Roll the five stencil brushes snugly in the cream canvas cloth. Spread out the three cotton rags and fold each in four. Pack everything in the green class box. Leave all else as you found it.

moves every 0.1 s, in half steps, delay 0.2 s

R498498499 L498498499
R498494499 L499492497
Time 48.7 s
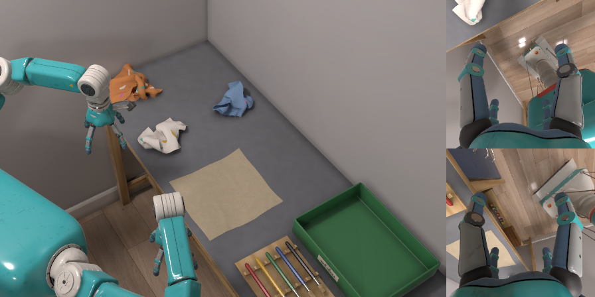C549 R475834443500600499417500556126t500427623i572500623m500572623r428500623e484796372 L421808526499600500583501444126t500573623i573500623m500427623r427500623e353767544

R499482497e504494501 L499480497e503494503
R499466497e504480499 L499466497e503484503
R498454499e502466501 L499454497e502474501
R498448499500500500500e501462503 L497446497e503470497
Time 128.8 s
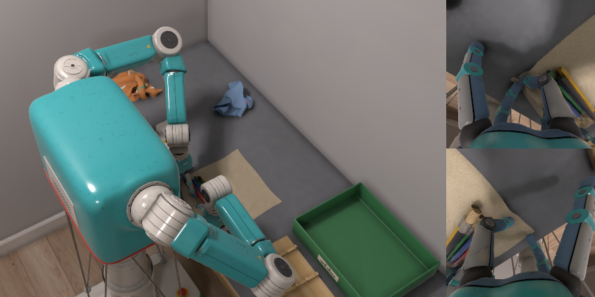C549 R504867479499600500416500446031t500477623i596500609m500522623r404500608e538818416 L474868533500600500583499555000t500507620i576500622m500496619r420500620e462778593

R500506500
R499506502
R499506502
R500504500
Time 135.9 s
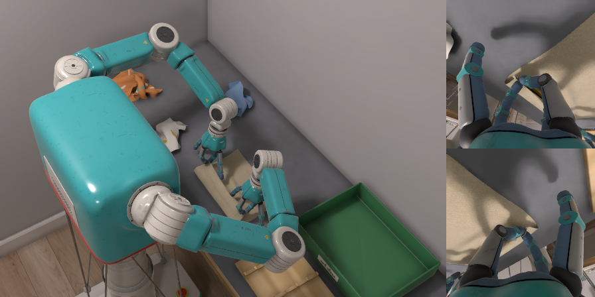C549 R529863495475596484420470448000t500499620i576500622m500512620r425500622e544810431 L496862546476596483580529553000t500507620i575500622m500496619r419500620e459778597

R498514499 L498514499
R498512499 L498512499
R498506499
L498500499
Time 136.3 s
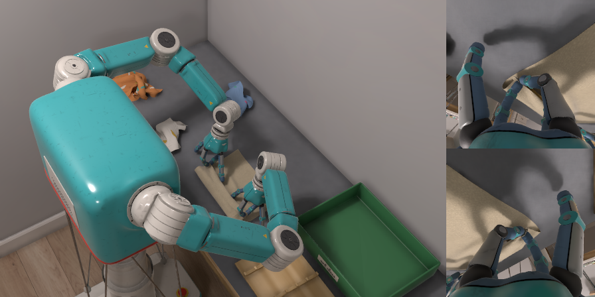C549 R529867495471594482421466449000t500499620i576500622m500512620r425500622e543812433 L496866546472594481579534552000t500507620i575500622m500496619r418500620e460783595

L498498499
hold
hold
Rm500478485r499500500 Lt500485490i501500500m500520485r496500498
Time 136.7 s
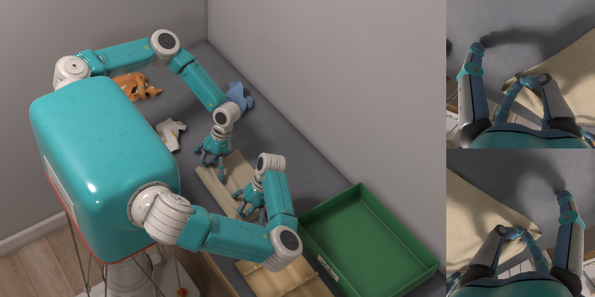C549 R529868495471594482421466449000t500499620i576500622m500512620r425500622e543812433 L496867546472594481579533552000t500507620i575500622m500496619r418500620e460783595

R500498500503500497500t500506495i506500497m500485492r493500497 L500496500503500497500t500492494i506500497m500512491
R502496501505500493500t500492501i514500492m500498500r488500494 L502496501505500493500t500504500i515500491m500496500r492500495
R502496501505500491500t500483503i515500490m500507503r485500491 L504496501505500491500t500512503i515500491m500486504r489500492
R503496503508500488500t500482504i511500493m500511504 L503496503508500488500t500513503i513500491m500483505
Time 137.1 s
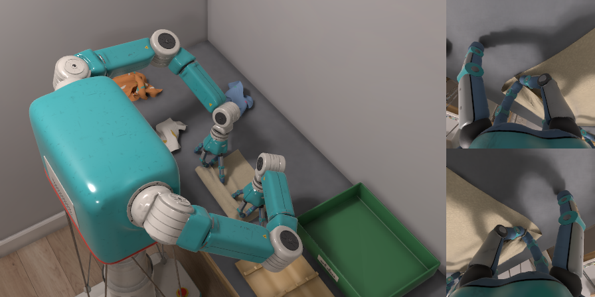C549 R529868495472594483421467449000t500499620i577500621m500511620r423500621e543812433 L496867547473595482579532552000t500507620i577500622m500496619r416500618e460782595

R503496503509500486500i509500494m500510503r493500494 L505496504509500486500i509500493r494500495
R505496504510500484500t500495501m500505501r495500496 L507496505510500484500i504500496m500494502r495500495
R509496505510500482500i504500497 L509496505512500483500r497500497
R514498509512500483500t500498500r495500495 L512496508512500483500t500502501i503500497r497500497e505478498
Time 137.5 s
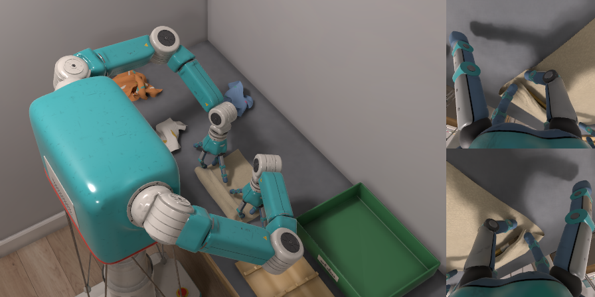C549 R530868496480597488418476447023t500482623i593500612m500519623r408500613e544811431 L497867547481597487581523554023t500519622i592500612m500482623r408500612e460780596

R516498510512500485500t500499500r497500497 L514496509510500484500t500499500i502500498r498500498e506482496
R516496510509500486500t500501500r497500498 L516496510509500486500i502500498r498500498
R517494512508502488500m500499500 L517494512508500488500
R519490513506502489500t500505498i499500501m500494498r499500499 L518490510505500491500i502500498r498500498
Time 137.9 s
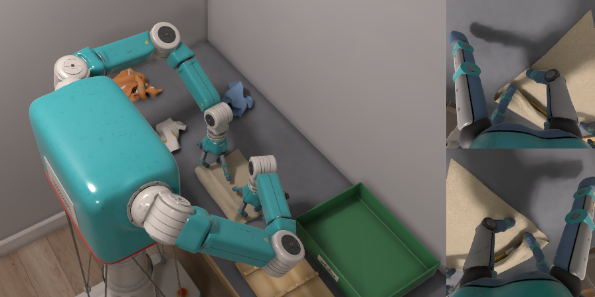C549 R533868498492600495417491446028t500479623i596500609m500520623r406500611e544811429 L500867549493600495583508555028t500521623i593500612m500480623r408500612e460776596

R518484510505500493500t500501500i500500499m500499500r499500499 L518484510504500495500i502500498r498500498
R512478508t500499501m500501501 L514480509
R509474505t500498501 L508476507501500498500
R504472501i503500497 L503472503r496500497
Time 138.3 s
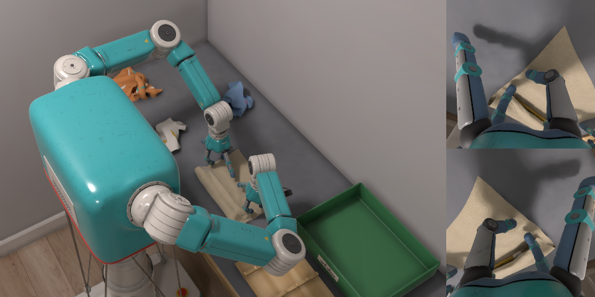C549 R537866500499600500416499446021t500482622i596500609m500517622r405500609e545809429 L505865552500600500583500555027t500520623i591500613m500480623r409500613e461774595

R499472497i503500497 L498470499
R497474497 L497472497
R497474497i503500497 L495474496r497500497
R496476499 L494476498r497500497
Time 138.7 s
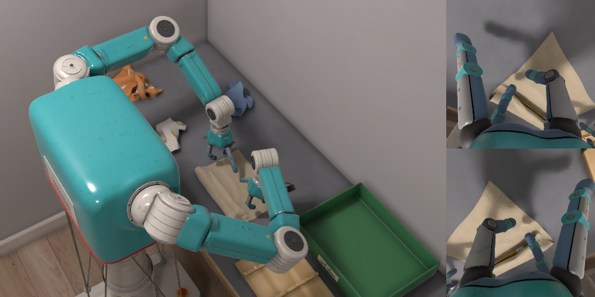C549 R539861501499600500416500446025t500480623i594500611m500519623r404500609e546807429 L506860553501600500583500555027t500520623i590500614m500480623r408500612e460770596

R494478498 L496478499r497500497
R497480497 L496480499
R497482497 L497482497
R497484497 L497484497
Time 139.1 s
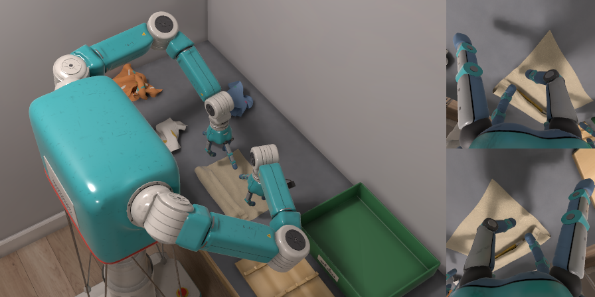C549 R538856501499600500416500446025t500481623i594500611m500520623r404500609e547805429 L505855553501600500583500555027t500520623i590500614m500480623r407500612e459767597

R497486497 L498486499
R498490499 L498490499
hold
hold
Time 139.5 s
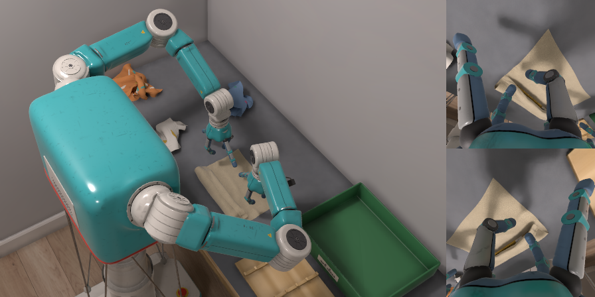C549 R538853500499600500416500446025t500481623i594500611m500520623r404500609e547804429 L505852552501600500583500555027t500520623i590500614m500480623r407500611e459765597

hold
Lt500503501i503500498m500498501r498500498
Lt500515504i498500501m500485504r503500502
Lt500530505i490500506m500466504r512500508
Lt500544500i484500509m500455500r517500510
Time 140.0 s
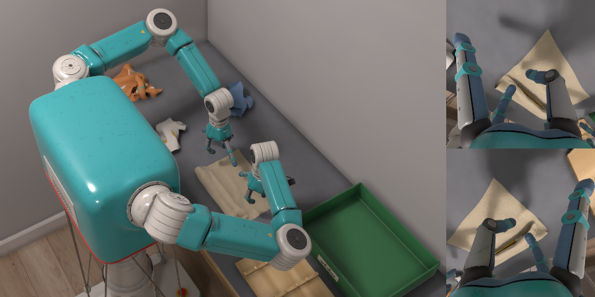C549 R538853500499600500416500446025t500481623i594500611m500520623r404500609e548803429 L505852552501600500583500555029t500522624i591500613m500479624r407500612e459765598

Lt500535496i486500507m500461495r514500507
Lt500523495
Lt500511497r502500500
Li498500501m500496499r498500498
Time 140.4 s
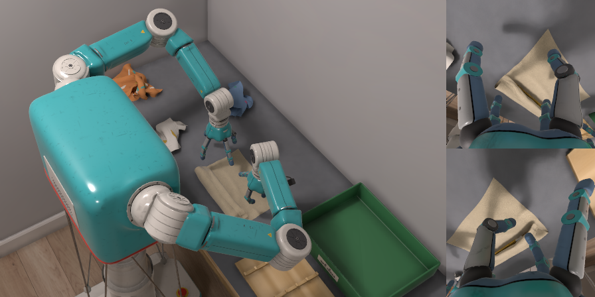C549 R538853500499600500416500446025t500481623i594500611m500520623r404500609e548803429 L505852552501600500583500555118t500566625i576500622m500434625r428500625e459765598

hold
Ri502500498 Lt500499500r496500497
Rt500496501i501500499m500504501r501500501 Lt500499500r496500497
Rt500483505i495500504m500517505r507500506 Lr496500497
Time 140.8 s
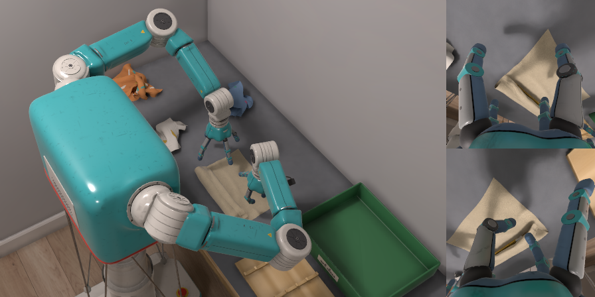C549 R538853500499600500416500446025t500481623i594500611m500520623r404500609e548804429 L505852552501600500583500555126t500574623i573500623m500427623r431500626e459765598

Rt500464504i487500508m500536504r515500511 Lr496500497
Rt500455499i483500510m500544499r520500512 Lr496500497
Ri486500507m500537495r517500509 Lr496500497
Rt500480495i493500503 Lr496500497
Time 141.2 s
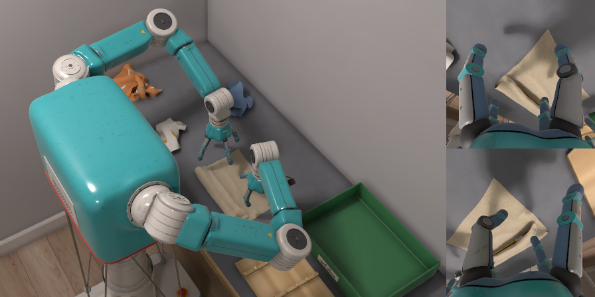C549 R538853500499600500416500446075t500455628i584500618m500543629r413500616e548804429 L505852552501600500583500555126t500573623i573500623m500427623r431500626e459765598

Rt500491497i499500499 Lr496500497
Ri502500498r502500501 Lr496500497
Rt500500499i502500498m500501500r502500501 Lt500499500i499500500m500501500r497500497
R494498498500504500500t500511500i494500497m500491500r510500501 L498498495500496500500t500491500i491500500m500509500r505500497
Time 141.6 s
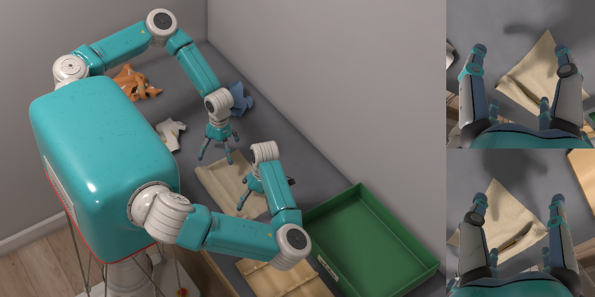C549 R538853500499600500416500446126t500427623i569500626m500571624r426500623e548804429 L505852552501600500583500555126t500572623i573500623m500427623r432500626e459765598

R489500501501510498500t500513500i492500497m500488500r513500500 L495500490501490498500t500488500i488500500m500512500r509500497
R480502502503518499500t500512500r511500500 L491502482501484498500t500489500i489500500m500510500
R474502502503526499500t500508500i496500497m500490499r510500499 L490502475501478496500t500492499i489500499m500510499r508500498
R470502500503530497500t500506500i492500499m500491500r509500500 L489504471501474496500t500494500i491500500m500510500r509500500
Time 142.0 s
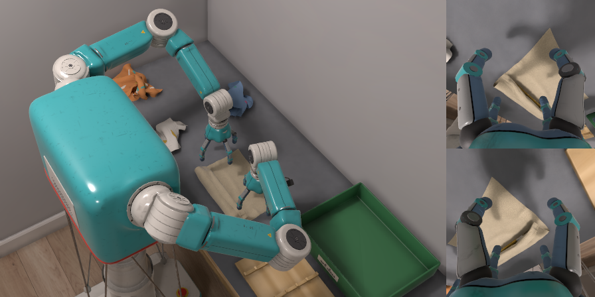C549 R536853501500600501413500450110t500438623i561500625m500562624r438500624e547804429 L504852551501600500581499559112t500562623i563500624m500437624r439500624e459765597

R468502502505532498500t500505500i496500500m500496500r504500500 L487504470499470496500t500495500i496500500m500503500r505500500
R465504503505532498500t500504500i495500500m500496500r504500500 L485504469499468496500t500495500i497500500m500504500r504500500
R467504503503532499500t500496500i497500500m500497500r504500500 L486504468502470494500t500502500i493500500m500505500r506500500e515498482
R467504503503532499500t500501501i489500500m500489500r511500500 L486504468502470494500t500501500i498500500m500502500r502500500
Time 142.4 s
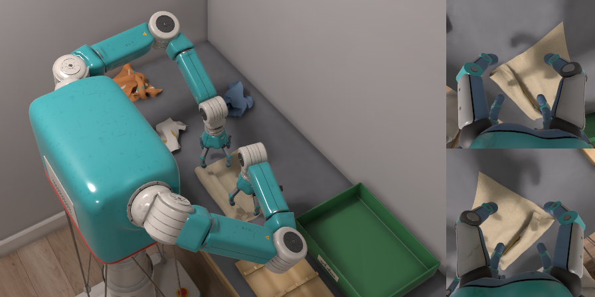C549 R530855501502600504404503471095t500446623i555500623m500554623r446500623e545808430 L502854545504600501567496574095t500555623i554500623m500446624r446500623e461766595

R468504502505534498500t500501500i499500500m500499500r501500500 L486504468501470496500t500501500i498500500m500502500r503500500
R468504502505534498500t500506500i493500500m500494500r506500500 L488504468499468496500t500492500i492500500m500509500r509500500
R465504503503532499500t500502499i503500500m500504500r496500500e490512511 L488504468499468496500t500497500i501500500m500499500r499500500
R467504503503530499500e497500514 L487504470501470496500i503500500
